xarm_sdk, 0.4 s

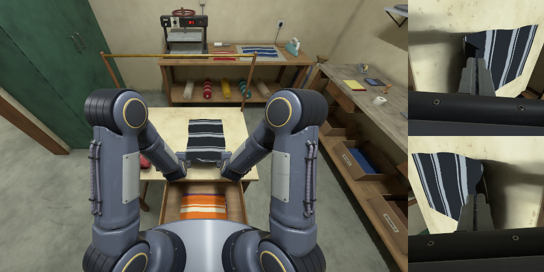R 460 -98 916, 65 2 -76, -76 0 -65, 2. L 459 102 915, 65 -2 -76, 76 0 65, 2. Base. Head 0 50. Camera 50 0 1600, 64 0 -77, 0 -100 0
right.set_servo_cartesian([459.7, -98.5, 915.7, -139.4, 0.6, -89.3])
right.set_gripper_position(14)
left.set_servo_cartesian([458.7, 102.2, 914.7, 139.5, 0.9, 89.6])
left.set_gripper_position(15)
base.move(0.0, 0.0, 0.0)
head.move(0.0, 49.9)

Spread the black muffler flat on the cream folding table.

right.set_servo_cartesian([411.6, -98.5, 850.0, -147.3, 0.1, -90.0])
right.set_gripper_position(0)
left.set_servo_cartesian([410.9, 101.2, 849.9, 147.4, -0.1, 90.1])
left.set_gripper_position(0)
base.move(0.1, -0.1, 0.0)
head.move(0.1, 49.9)
